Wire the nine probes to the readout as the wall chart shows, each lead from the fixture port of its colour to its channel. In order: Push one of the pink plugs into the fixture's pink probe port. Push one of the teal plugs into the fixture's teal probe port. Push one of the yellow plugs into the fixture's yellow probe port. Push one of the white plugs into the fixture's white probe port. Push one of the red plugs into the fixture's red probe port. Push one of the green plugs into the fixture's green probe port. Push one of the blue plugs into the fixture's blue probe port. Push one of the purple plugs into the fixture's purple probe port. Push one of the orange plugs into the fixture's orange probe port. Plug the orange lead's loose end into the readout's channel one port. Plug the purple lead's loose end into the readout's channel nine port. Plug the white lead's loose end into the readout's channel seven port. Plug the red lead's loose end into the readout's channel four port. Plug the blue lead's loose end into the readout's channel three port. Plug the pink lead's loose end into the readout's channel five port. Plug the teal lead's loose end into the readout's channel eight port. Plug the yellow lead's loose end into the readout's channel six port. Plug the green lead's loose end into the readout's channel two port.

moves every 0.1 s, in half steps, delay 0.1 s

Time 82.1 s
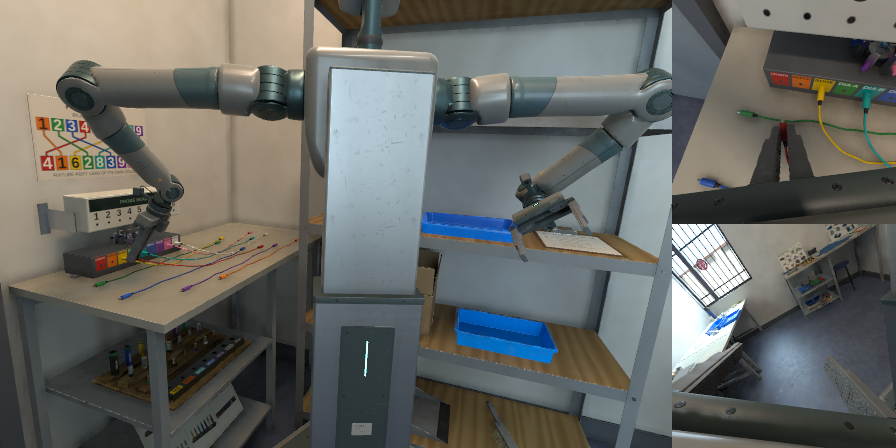C512 R625547445475533409431559541128e680461466 L337593524451587501504501600010e350470473

L430516486502544501500
L431526493500538500500
L436532497500530500500
L456524501
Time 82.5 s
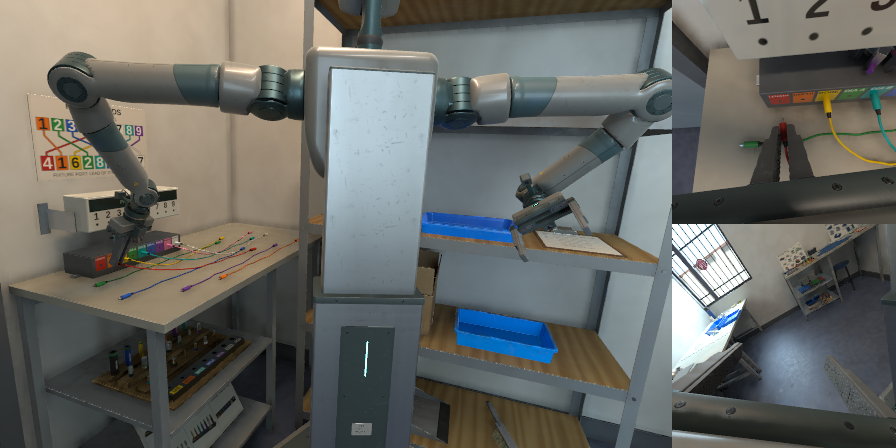C512 R625547445475533409431559541128e680461466 L325596522454588514529500596010e351466466

L480512500
L496502500500502500500
hold
L501498498
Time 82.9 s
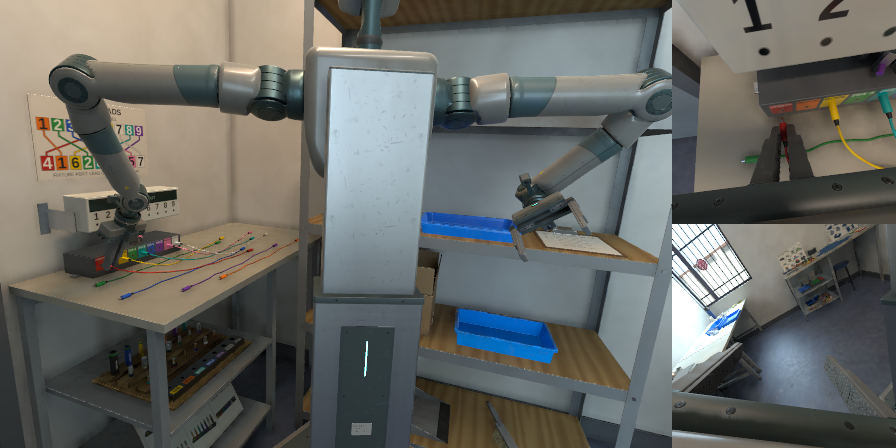C512 R625547445475533409431559541128e680461466 L321599522454588516534500594010e350467468

L500498500
L494498504501500503500
L485496509503500503500
L478496510
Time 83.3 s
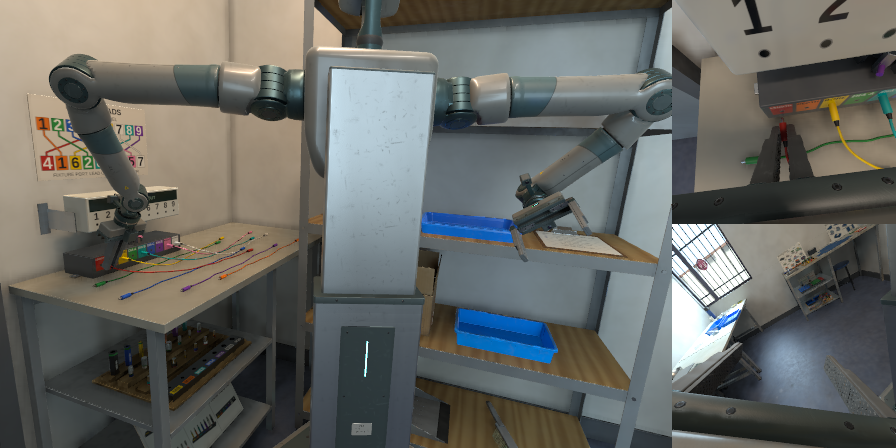C512 R625547445475533409431559541128e680461466 L320599523454587516534500594010e350467468

L474496511
L471498512
L469498511
L472498510
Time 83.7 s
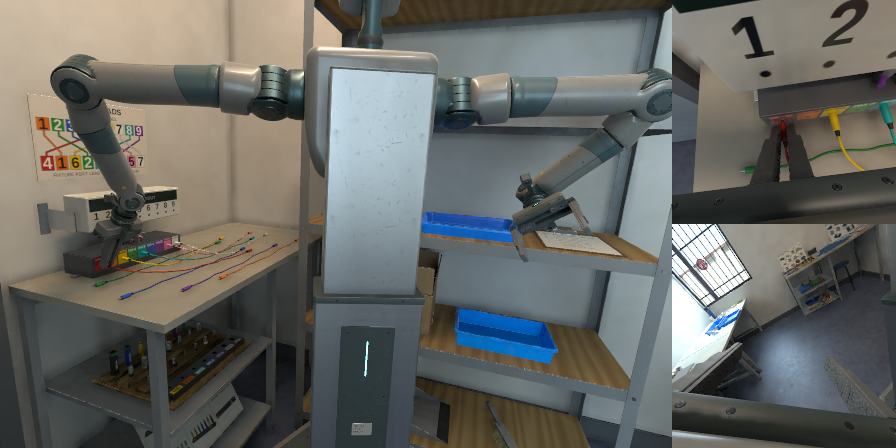C512 R625547445475533409431559541128e680461466 L317598524454587517534500594010e350467469

L475500509502500505500
hold
hold
hold
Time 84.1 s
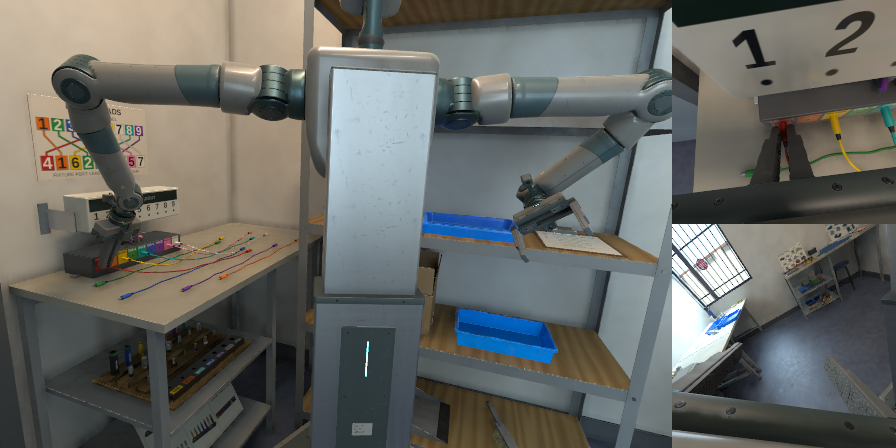C512 R625547445475533409430559541128e680461466 L316598524455587517534499594010e350467469

L493498501
L503498497
L505498498
hold
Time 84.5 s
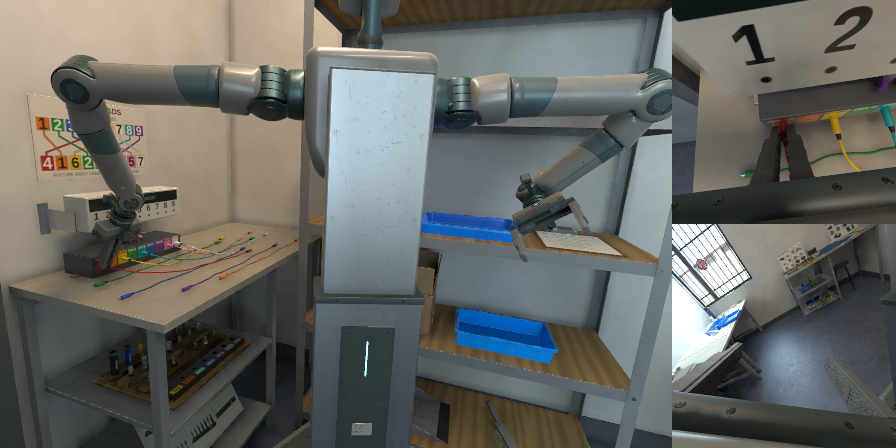C512 R625547445475533409431559541128e680461466 L316599524453587517534499594010e350467469

hold
hold
hold
L505498498500500500516
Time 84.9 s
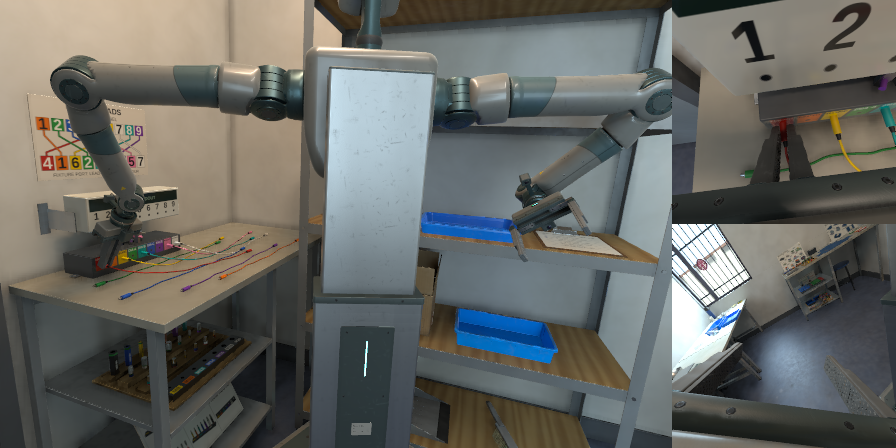C512 R625547445475533409431559541128e680461466 L316599524453586518534500594010e350467469

hold
hold
hold
L503494499
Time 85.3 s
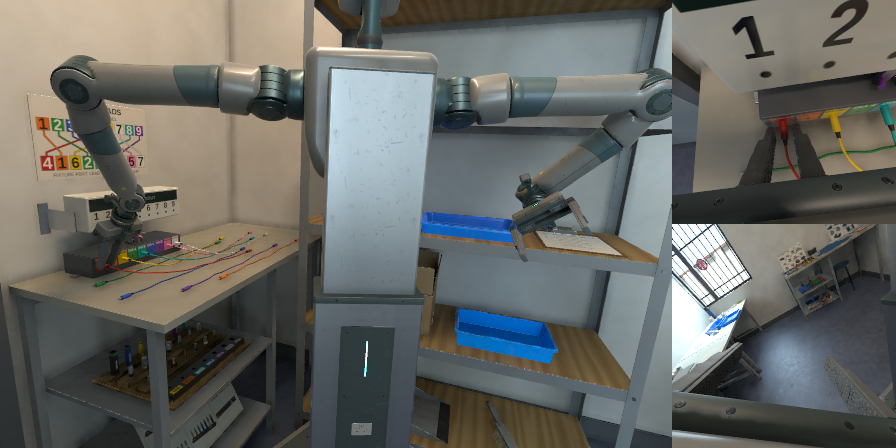C512 R625547445475533409431559541128e680461466 L317599524453586517534500594026e350467469

L510474496
L521454491500498500500
L526446485500486500500
L526454480500472500500e506490466
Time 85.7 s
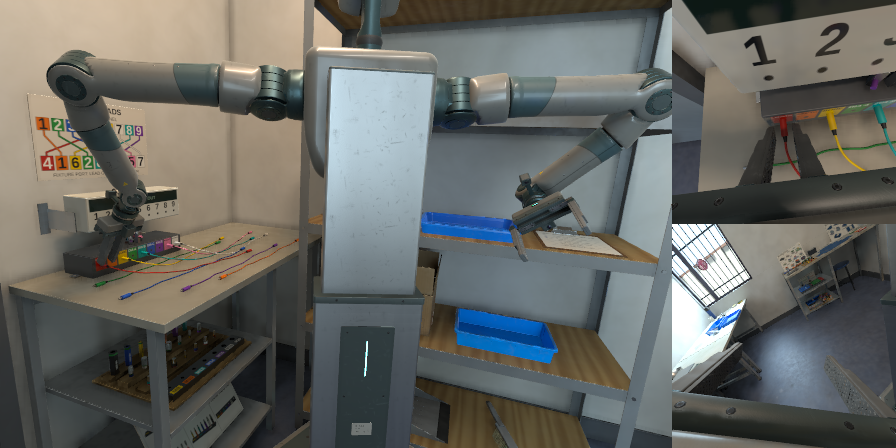C512 R625547445475533409431560541128e680461466 L319594523453586517533500594026e351465466

L521468476500460500500e503500482
L517478475500456500500
L516488472500456500500
L514492471500454500500
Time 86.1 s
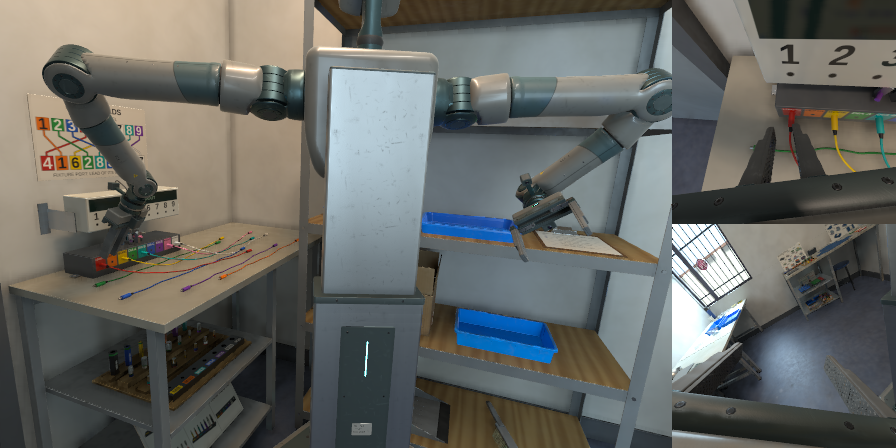C512 R625547445475533409431559541128e680461466 L323588519450586506510499599026e351464461

L512498471500454500500
L511502470500454500500
L509506469500456500500
L508508471498456499500
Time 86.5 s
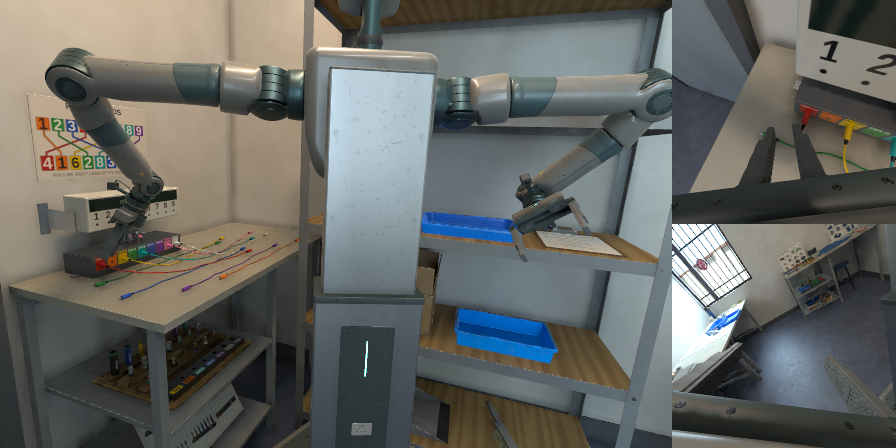C512 R625547445475533409431559541128e680461466 L325588514450586492482499598026e351465464

L508512471498456499500
L507514473498454499500
L505518472500454500500
L505520474500454500500
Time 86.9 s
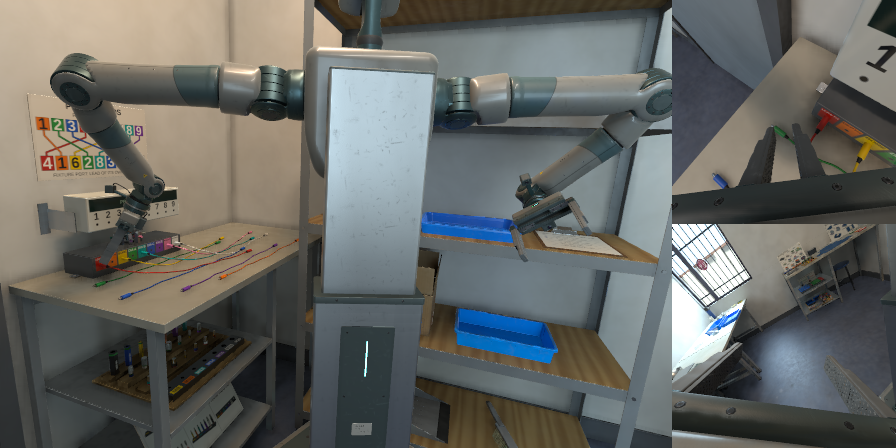C512 R625547445475533409431559541128e680461466 L326590509455587478456500590026e350467468

L499526476500456500500
L499530482500460500500
L498524488500472500500
hold
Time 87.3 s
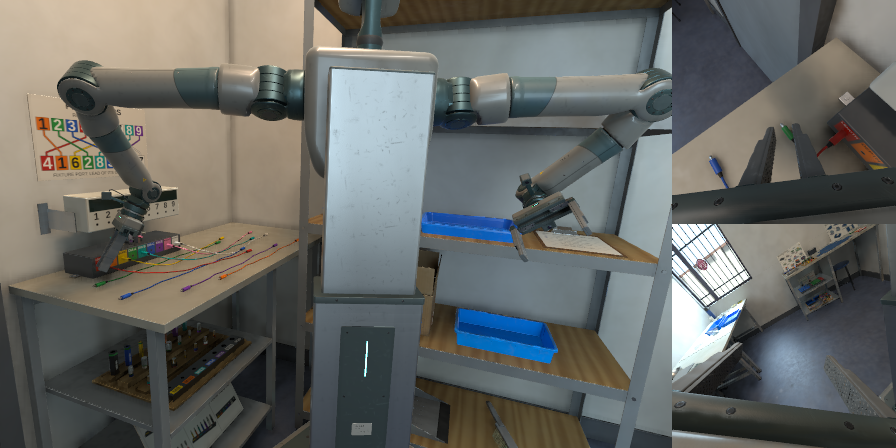C512 R625547445475533409431559541128e680461466 L326595505462587467434500575026e349470474

hold
L501498498
hold
L498502499500502500505
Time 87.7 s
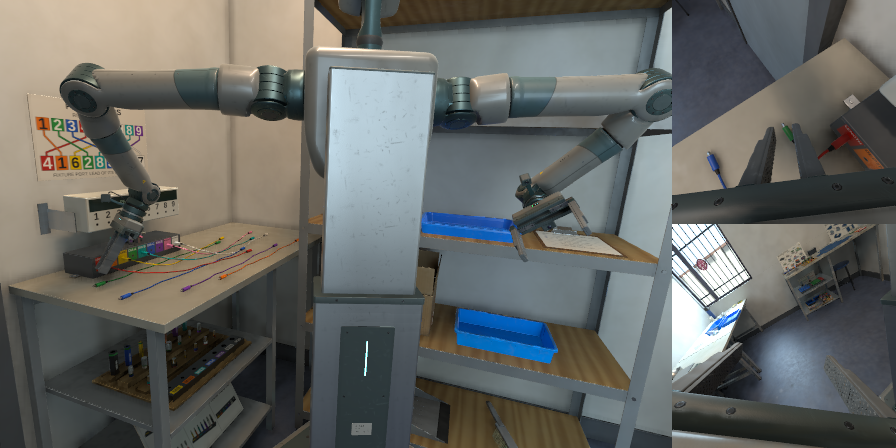C512 R625547445475533409431559541128e680461466 L326596505463587466431500573026e349470476

L490522502
L482544506
L484556506
L490550504
